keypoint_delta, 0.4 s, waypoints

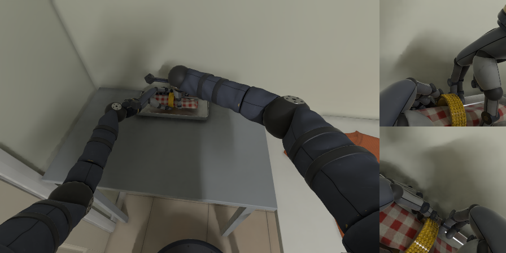R -37 546 565, -1 100 0, 9 0 100, 56, tips 15 11 124, 24 82 126, 6 84 125, -9 40 66, -22 39 59. L -87 557 561, 76 63 16, -15 40 -90, 50, tips 21 -25 127, 25 -95 127, 2 -85 129, -13 -91 121, -28 -92 108. Base. Camera 582, 0 79 61, 100 0 0

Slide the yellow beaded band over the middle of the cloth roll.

R526442460501500504500501495t500500500i499500500m501500499l500500500 L500499500502495512498507486t500480496i499512502m501507499r500499500l500498500 B500500500
